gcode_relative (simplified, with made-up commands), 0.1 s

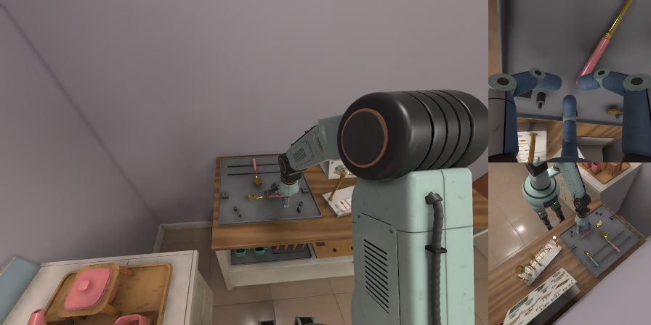R 480 5 48, 15 -8 -99, 98 -13 16, 23, tips 0 -19 132, 17 10 132, -17 10 133. Base. Head -3 44. Camera 54 205 673, 72 -4 -69, -6 -100 0

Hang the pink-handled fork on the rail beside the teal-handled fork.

G91 G1 X9.9 Y12.2 Z-4.8 A0.4 B2.1 C1.7 S23.2
